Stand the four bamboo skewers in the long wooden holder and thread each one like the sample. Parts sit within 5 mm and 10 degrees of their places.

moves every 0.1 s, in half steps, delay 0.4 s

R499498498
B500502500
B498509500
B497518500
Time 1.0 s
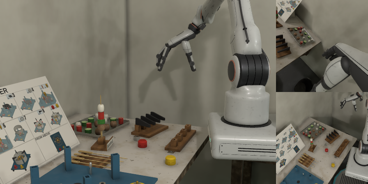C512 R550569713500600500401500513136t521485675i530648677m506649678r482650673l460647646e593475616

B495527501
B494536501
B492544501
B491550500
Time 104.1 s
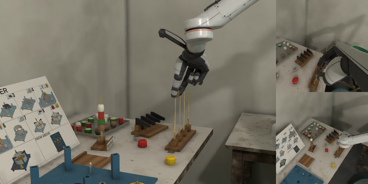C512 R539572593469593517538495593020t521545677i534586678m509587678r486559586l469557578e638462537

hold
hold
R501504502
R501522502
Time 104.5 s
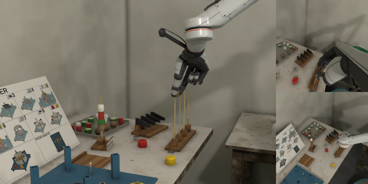C512 R539572593469593517538495592020t521545677i534586678m509587678r486559586l469557578e638462537

R503544501
R503566501
R501578502
R500586500
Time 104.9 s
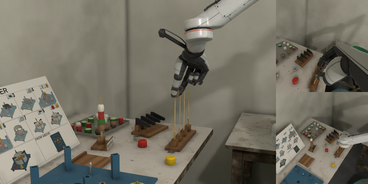C512 R539573593469593517538495593020t521545677i534586678m509587678r486559586l469557578e638462537

R502586499t501503499m500499500
R502576499
R503564501
R503546501
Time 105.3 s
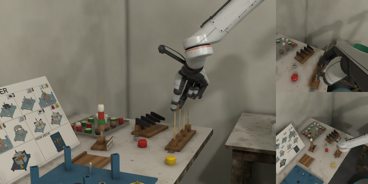C512 R539588593469593517538495592020t521545677i534586678m509587678r486559586l469557578e629464538

R503526501
R502512499t500501500i500499500m500499500
Rt500499500i500501500m500501500
Rt500498500i500502500m500502500
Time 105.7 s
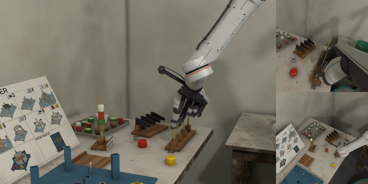C512 R539604593469593518538495592020t521545676i534586678m509587678r486559586l469557578e616467540

R503498501t500498500i500502500m500503500
Rt500497500i500503500m500503500
hold
Rt500499500i500503500m500502500r500500503l500500502
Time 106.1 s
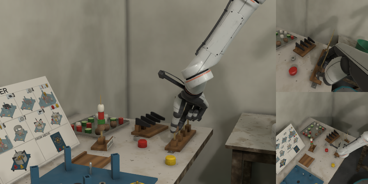C512 R539606593469593518538495593022t521544676i534587678m509587678r486559586l469557578e613469541

Rl501498504
hold
Rr499500503l501499503
Rr499500503l500500502
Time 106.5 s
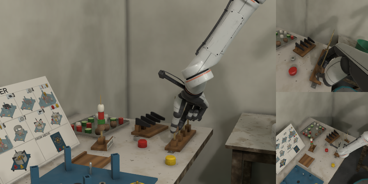C512 R539606593469593518538495592028t521541676i534590678m509591678r486559586l469557578e613469541

hold
R500494500r500499502l500501502
R500472500
R503444501
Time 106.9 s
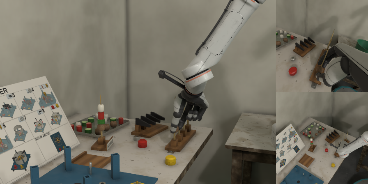C512 R539606593469593518538495592029t521542676i534592678m509592678r486559590l470555583e613469541

R503416501r500499501l501500500
R503398501
R500386500
R500388500
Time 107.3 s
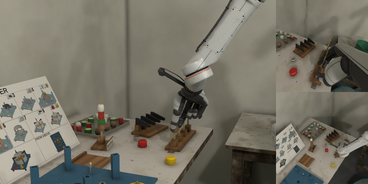C512 R539602593469593518538495592029t521542676i534592678m509592678r486558593l469556585e615468540

R500396500
R500402500
R501420502
R499442503
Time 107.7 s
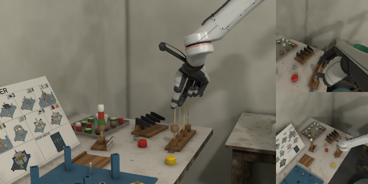C512 R539580593469593517538496593029t521542676i534592678m509592678r486557594l470556585e631463538

R499470503
hold
hold
R500500500
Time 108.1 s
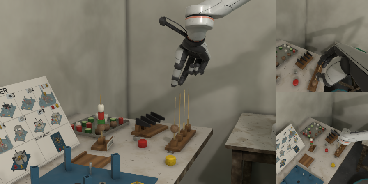C512 R539562593469593517538496593029t521542676i534592678m509592678r486557594l470556585e643462536

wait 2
B504499500
B513495500
B525490500
B538485499
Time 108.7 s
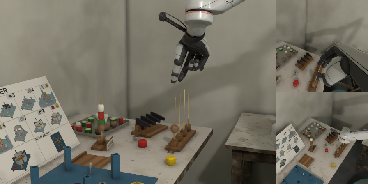C512 R539559593469593517538496593029t521542676i534592678m509592678r486557594l470556585e644462536

B548481499
B554478499
B556477500
B555478499
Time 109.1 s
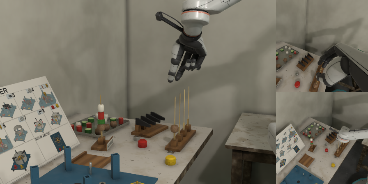C512 R534559595468593518538495593029t521542676i534592678m509592678r486557594l470556585e639462539

B552480499
B545483499
B534487500
B521492500
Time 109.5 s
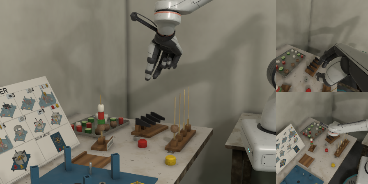C512 R516559606469593517538495592029t521542676i534592678m509592678r486557594l470556585e618462550

B509496500
hold
hold
hold
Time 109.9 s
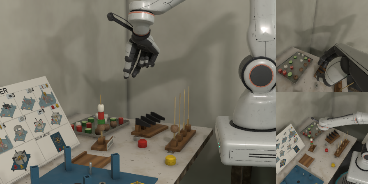C512 R494560618469594517538496592029t521542676i534592678m509592678r486557594l470556585e600462560

hold
hold
hold
hold
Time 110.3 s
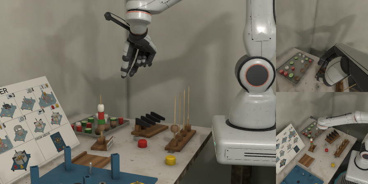C512 R493559619469593517538496592029t521542676i534592678m509592678r486557594l470556585e598462562

R489514514502488499500
R475530530504474498500
R468540538504466498500
R466540539503464501500
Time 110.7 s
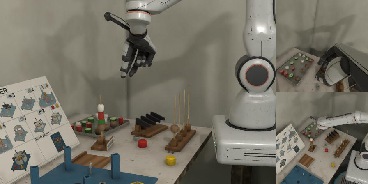C512 R493559619469593517538495592029t521542676i534592678m509592678r486557594l470556585e598462562

R465540538501464502500
R468542534501464502500
R469538531500462504500
R470536529500462504500
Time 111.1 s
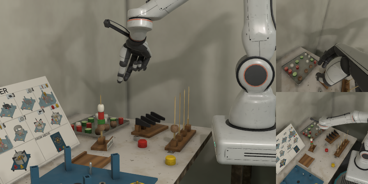C512 R487566625467594513520493598029t521542676i534592678m509592678r486557594l470556585e595462562

R473532527498462505500
R478534527498462505500
R482530527497464508500
R487524522496464509500
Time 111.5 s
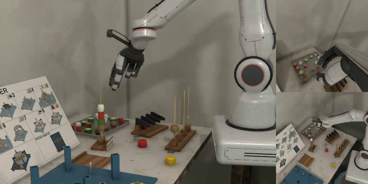C512 R479575632464593503492494599029t521542676i534592678m509592678r486557594l470556585e590463565

R488518521496464506500
R490514521498464505500
R490510516498464505500
R491510513498462505500
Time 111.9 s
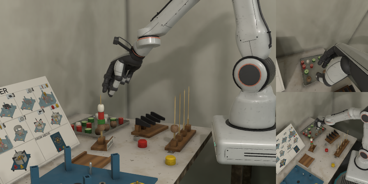C512 R473582637462592490464495593029t521542676i534592678m509592678r486557594l470556585e584464571

R494510510498462505500
R494512510500462504500
R494512510502464504500
R494512510504462503500
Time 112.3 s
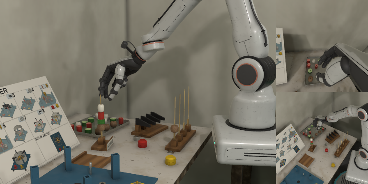C512 R471586640463590478440495580029t521542676i534592678m509592678r486557594l470556585e579466578

R494514510503462501500
R494516510504462498500
R495518507504464498500
R496516509504464500500
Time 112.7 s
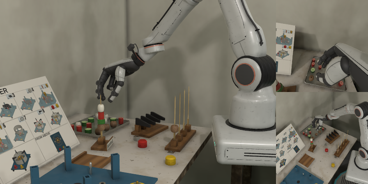C512 R469589642469590469420493560029t521542676i534592678m509592678r486557594l470556585e574470588

R496518509504464500500
R494520510504464498500
R496522509504462498500
R496520509504464498500
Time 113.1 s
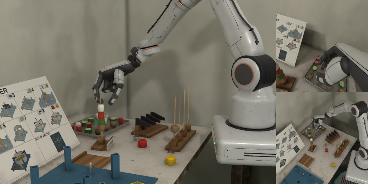C512 R468593643480591464406493534029t521542676i534592678m509592678r486557594l470556585e568476597

R495520507504464498500
R494522505502464499500
R495524507502462499500
R499528507503462496500
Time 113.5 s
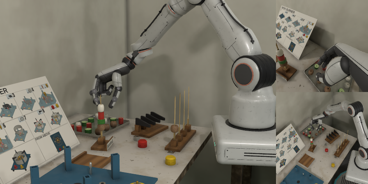C512 R468598646492593464400494506029t521542676i534592678m509592678r486557594l470556585e562484606

R502534508503462496500
R506540508503466496500
R507542505503474496500
R506540504503482496500
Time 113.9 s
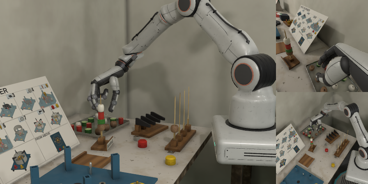C512 R467603648504594465403496478029t521542676i534592678m509592678r486557594l470556585e555494613

R503526501502490499500
hold
R502496499
hold
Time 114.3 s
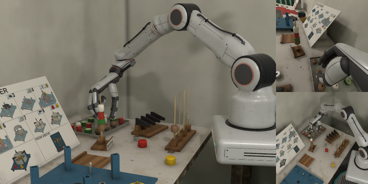C512 R468612650515594469410500456029t521542676i534592678m509592678r486557594l470556585e549507619

hold
hold
R503498496
hold
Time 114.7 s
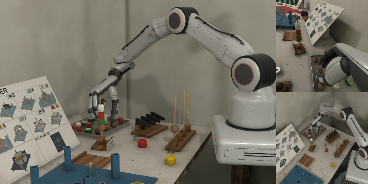C512 R468614650516594470412500453029t521542676i534592678m509592678r486557594l470556585e547510620

hold
R501496497
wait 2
R499514498
R495528498
R496534497
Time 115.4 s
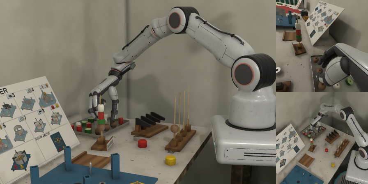C512 R469614650516594470412500453029t521542676i534592678m509592678r486557594l470556585e547510620

R499526498
R502514499
R502504499
hold
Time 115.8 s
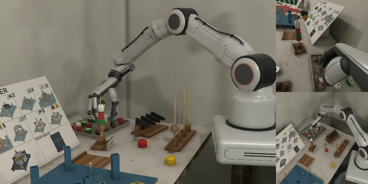C512 R468618650516594470412500453029t521542676i534592678m509592678r486557594l470556585e546512621

Rt500502501i499496500m500496500
Rt500504501i499494500m500494500
Rt500505500i500494500
Rt500501499i500494499m500499499
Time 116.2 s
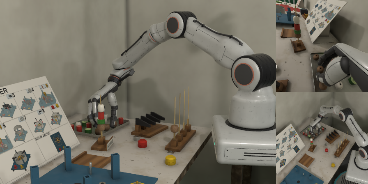C512 R468622650516594470412500453029t521542676i534592678m509591678r486557594l470556585e546514622

Rt500504499i500498500m500497499
Rt500508498i499498499m500496498r500501498l500500498
Rr500500496l500500496
Rt501507499r500500496
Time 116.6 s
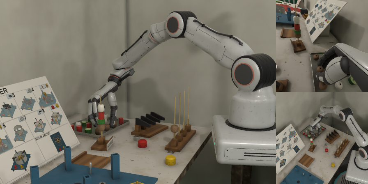C512 R467621650516594470412500453023t521543678i534587679m509588679r486557594l470556585e546514622

Rr500500496l501501496
hold
Rr500501497
R501494497
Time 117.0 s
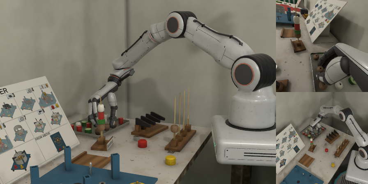C512 R468622650516594470412500453021t521544677i533586678m509587678r486557591l470556582e546514622

R501472497
R505444497
R521426489500496500500
R542420477500490500500
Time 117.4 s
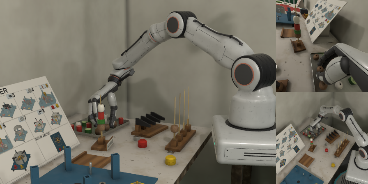C512 R468621650516594470412500453020t522545677i533586678m509587678r486557587l470557579e546514622

R561420465498484501500
R573426459498480501500
R579430456497480499500
R580430455497480499500
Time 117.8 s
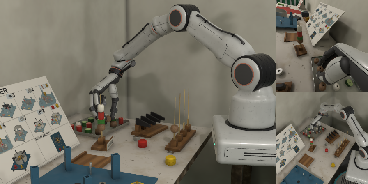C512 R470610648516594471413500451020t522545677i533586678m509587678r486558587l470557579e548508619

R581430457497478499500
R583430456499478498500
R584434453498478496500
R586436452496476497500
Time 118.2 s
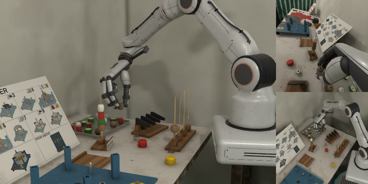C512 R486594640518595473420499440020t522545677i533586678m509587678r486558587l470557579e557492612

R586444452497476499500
R589448451497476499500
R595456448496474497500
R596464450496474497500t499505498r500501499l500500499
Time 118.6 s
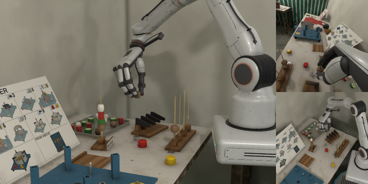C512 R504580630522595477430499428020t522545677i533586678m509587678r486558587l470557579e567479602

R597476447496474497500
R593486449496474497500
R575496458496478497500
R553500471497484499500
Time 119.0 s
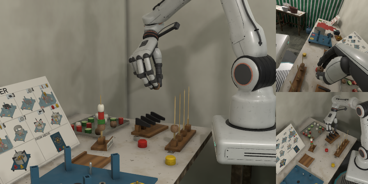C512 R523570620525595481445498417020t522545677i533586678m509587678r486558587l470557579e577470590

R529502486497490499500
hold
hold
hold
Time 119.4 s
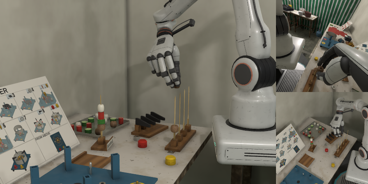C512 R541568610528595485459498409020t521545676i533586678m509587678r486558586l470557578e586465579

R502500499499500498500
hold
R501504497t501504499
R501512497
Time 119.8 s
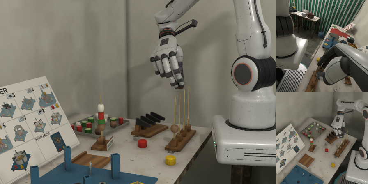C512 R543568609528595485462497408020t521545676i533586678m509587678r486558586l470557578e588464578

R503518496
R501518497
R502512499
R500506500501500502500
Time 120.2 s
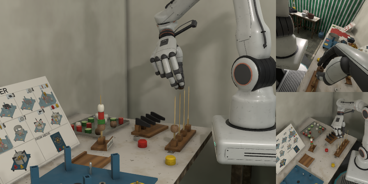C512 R543569609529594485462497408020t521545676i533586678m509587678r486558586l470557578e587464578

hold
hold
R502498499
hold
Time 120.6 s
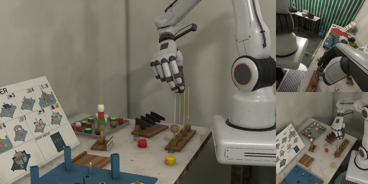C512 R543572609529594485462497408020t521545676i533586678m509587678r486558586l470557578e586465579

hold
hold
R500522500
R499546498
